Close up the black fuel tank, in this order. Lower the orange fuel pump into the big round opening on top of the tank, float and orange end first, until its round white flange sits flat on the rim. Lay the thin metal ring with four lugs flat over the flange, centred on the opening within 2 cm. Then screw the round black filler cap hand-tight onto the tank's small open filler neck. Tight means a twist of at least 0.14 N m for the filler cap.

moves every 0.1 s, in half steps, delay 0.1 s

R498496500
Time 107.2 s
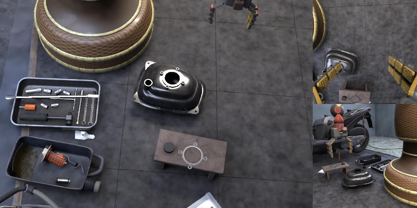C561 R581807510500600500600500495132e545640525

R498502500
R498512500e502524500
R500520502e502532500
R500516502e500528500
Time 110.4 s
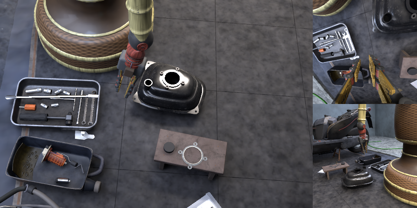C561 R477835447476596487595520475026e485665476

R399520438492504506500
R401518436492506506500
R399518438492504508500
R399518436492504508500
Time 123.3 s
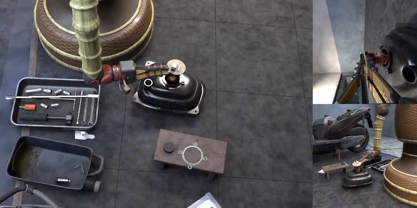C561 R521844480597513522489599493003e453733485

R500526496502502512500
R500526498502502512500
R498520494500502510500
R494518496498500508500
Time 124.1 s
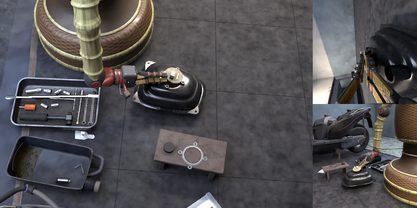C561 R520854478594526521475597494003e452735489

hold
hold
hold
R500496500498500500500
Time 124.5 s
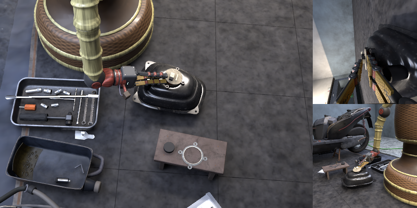C561 R520855478594526521475597495014e452735489

R498496500496500508500
R494496500494500518500
R492496500495500526500
R490498502495498530500
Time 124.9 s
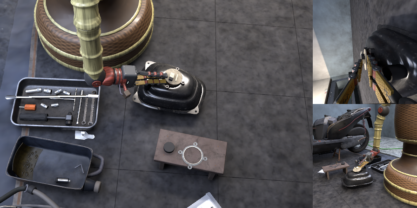C561 R519855478592534520467594492014e454727483

R490494500493498530500
R488492498493498530500
R486490498495498528500
R490492498497498524500
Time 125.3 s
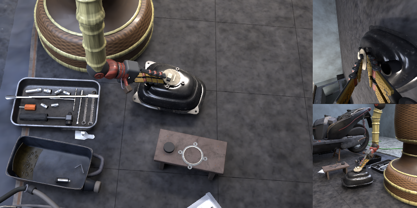C561 R517855478583553518448585488014e459712477

R502494502496498514500
R512496506498500506500
R516496506500500502500
R514496504500500502500
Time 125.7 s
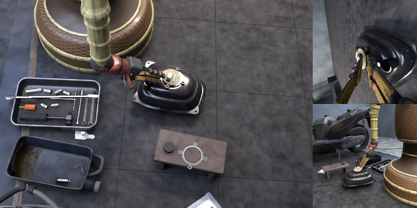C561 R518854478578561517441579487014e463707476

R504500500
R492502498
R480498496500500500500
R474490495498500502500
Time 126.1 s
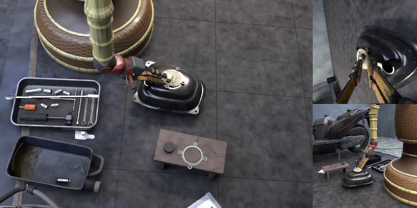C561 R518855478577561518440579487014e462708476

R472480493498500504500
R474476497498500506500
R484480496
hold
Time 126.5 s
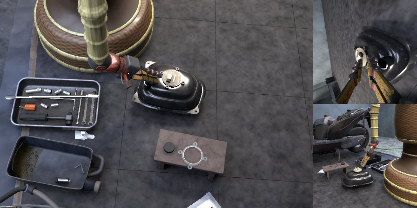C561 R512852477575564517438577486014e459702473

hold
hold
hold
R496470500
R494444498498498500540
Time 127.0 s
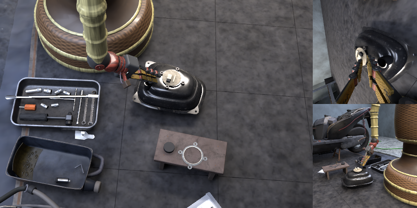C561 R512851477575564517438577486014e459701473

R498426490486490502540
R504430488474478503540
R512450480458462505540
R517474476446452505540
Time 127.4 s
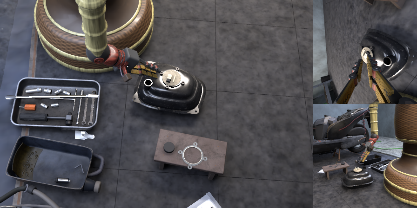C561 R512838475572567516438573471017e462685470

R521488472442444507540
R521492472442442507540
R521490468442440507535
R521492474446440509500
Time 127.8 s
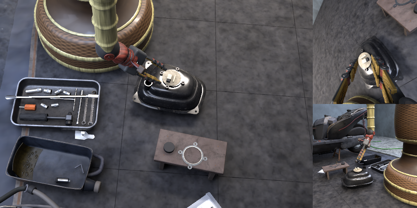C561 R516836469563577513456549425050e470678473

R521490470448438511500
R521490472450436511500
R519490470450436511500
R519490472452434513500
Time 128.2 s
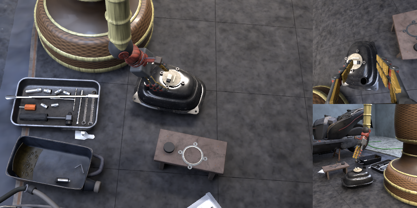C561 R520835463552585509493514401072e478673478

R519490472456432515500
R521490472458432515500
R521492470460432515500
R519492472464430517500
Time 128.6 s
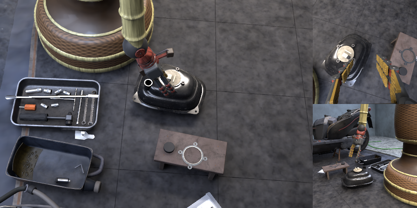C561 R524834457541591504539486409072e484670482

R521490472466428519500
R519490472468428519500
R519490472470426519500
R519490472472426521500
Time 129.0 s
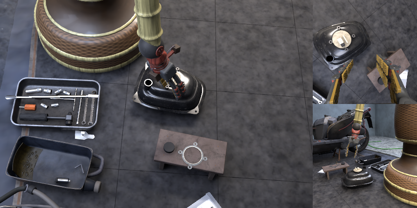C561 R528833451528596500580476445072e492668482

R521490472474426521500
R523492472476426521500
R523498468476424519500
R525502463478424516500
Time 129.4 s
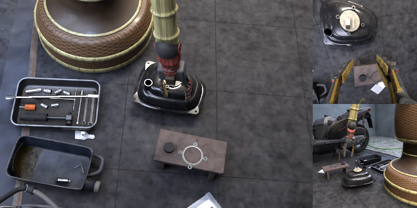C561 R533833444516599495599484497072e503666479

R527508461478422514500
R529512455478422512500
R531522453476422511500
R535526449474424507500
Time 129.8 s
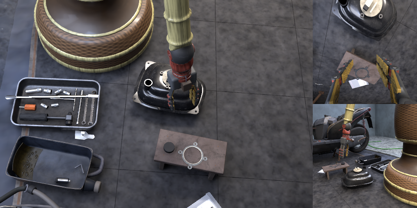C561 R539836436511599487586497551072e507671478

R537530447474424505500
R537532445472424505500
R537536445472428507500
R533540451474438507500
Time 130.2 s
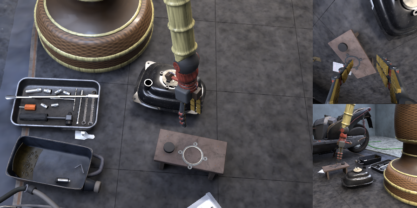C561 R546843424516596477548512587072e507684480

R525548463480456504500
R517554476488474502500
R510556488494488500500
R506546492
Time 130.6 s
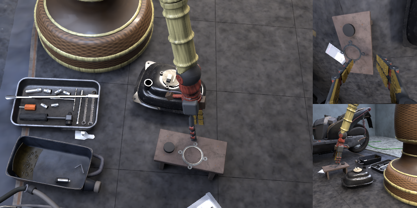C561 R551854418520594473522523595072e504701483

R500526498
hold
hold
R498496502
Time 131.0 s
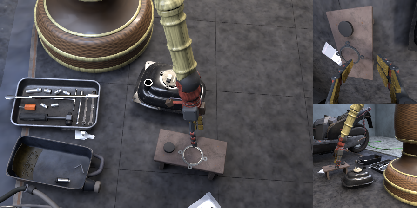C561 R552859417520594472521524595072e503707485

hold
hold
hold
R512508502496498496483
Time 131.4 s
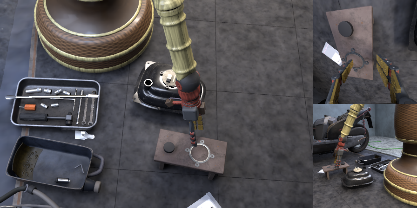C561 R552859417520594472521524595072e503707485

R524522501492498494500
R524530505492498492500
R520524504492498494500
R512518502494498496500
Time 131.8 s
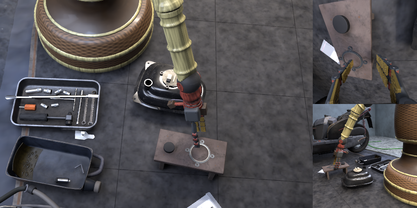C561 R556864417524592468521527594068e502716490

R504514506498498498467
R502504512502500500500
R504496522506502502500
R507494530510502506500
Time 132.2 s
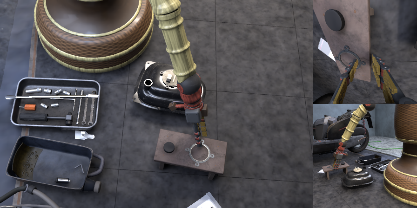C561 R557867418525591468521528594036e502720492

R507494534512502506500
R507494534512502506500
R507494532512502506500
R507492530510502506500
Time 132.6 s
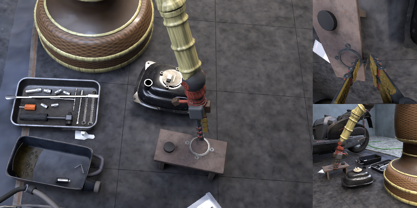C561 R559866424520594474521522595032e504717492

R507492526510502504500
hold
R500496504
R498498500
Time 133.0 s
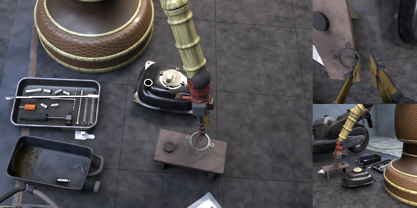C561 R560866428518596479522517596032e506717493

R498500500
hold
hold
R498494502
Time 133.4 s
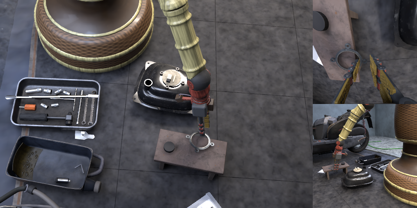C561 R560867427518596479522517596032e505719493

R498494502500500500484
hold
hold
hold
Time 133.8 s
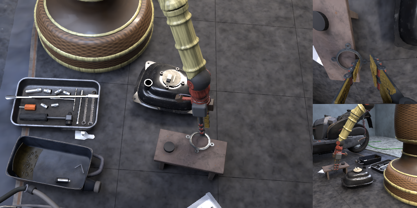C561 R560867427518596479522517596030e505719493

hold
hold
hold
R498494502500500500493
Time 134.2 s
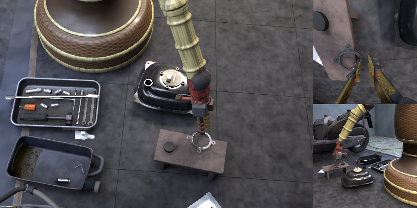C561 R560867427518596479522517596021e505719493

R498494502500500500504
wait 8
R498492504
hold
R498492502
hold
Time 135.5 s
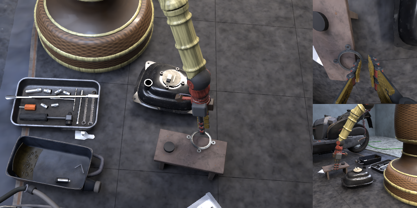C561 R560866428518596479522517596021e505718493

hold
R498474502
R498456504
R496438510
R489438524
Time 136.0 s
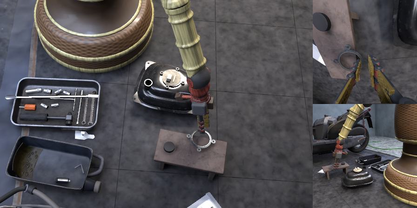C561 R560861428518596479522517596021e509707489

R483430540
R479424554
R475428567502502502500
R471438571502504502500
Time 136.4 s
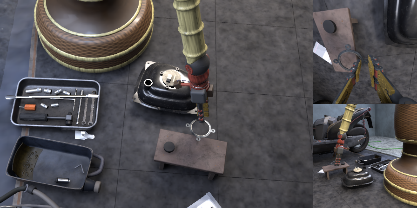C561 R557848436518596479522517596021e514684486

R472454577502506500500
R470470583502508500500
R468484591502510500500
R464494595504514500500
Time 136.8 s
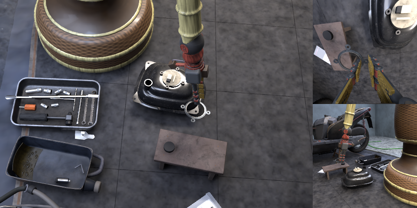C561 R551840451519596480526515595021e516673491

R462500599504514500500
R460502601506514498500
R462502601506514498500
R462502601506516496500
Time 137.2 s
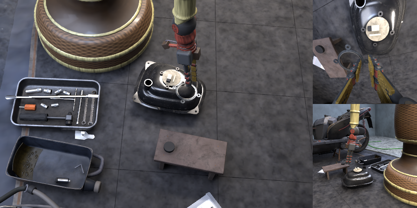C561 R544840471517597481536512593021e519669498

R464504593504514498500
R475504565504510498500
R489504534
R494504518
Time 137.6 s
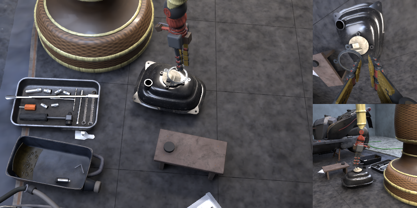C561 R538842487517597482544509589021e521670504

R492506518502502500500
R492504518
R492506518500504500500
R494516514
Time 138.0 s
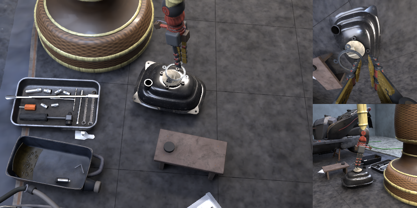C561 R537843491517597482545508589021e522671506

R496528508
R498522502
Re423524556
R500496500
